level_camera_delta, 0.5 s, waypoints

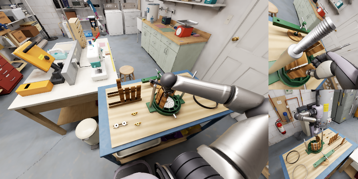R 203 448 371, -2 100 -5, 69 5 72, 5, tips 13 30 106, 18 48 103, 4 48 106, -8 34 56. Base. Head -16 47. Camera 1500, 0 73 68, 100 0 0

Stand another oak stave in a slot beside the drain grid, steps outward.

R500507499500500500505t498496499i499503500m500504500r500501500 B500500500
